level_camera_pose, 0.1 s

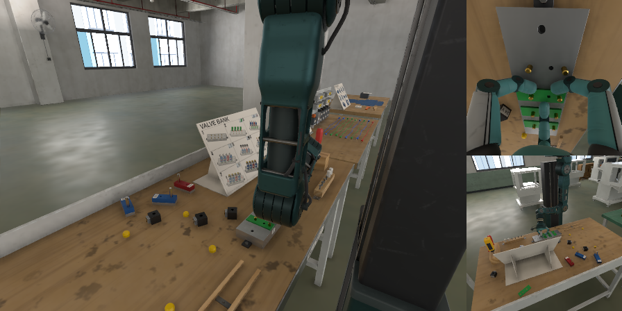R 155 463 680, -10 99 -5, 45 1 -89, 33, tips 0 -23 135, 18 10 135, -27 15 138. Base. Camera 493, 0 38 93, 100 -1 0
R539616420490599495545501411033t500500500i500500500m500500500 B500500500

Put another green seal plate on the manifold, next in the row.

R539616420490599495545501411018t500497501i502501500m505497497
